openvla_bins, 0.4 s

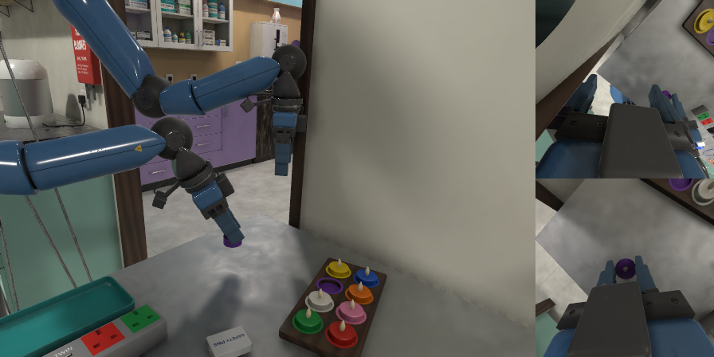R -69 107 696, 45 80 40, 24 32 -91, 36. L 36 -35 802, -4 95 32, -12 32 -94, 94. Camera 1197, 4 -95 -32

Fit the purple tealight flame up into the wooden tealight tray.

184 123 97 128 128 128 72 128 128 128 128 128 128 255
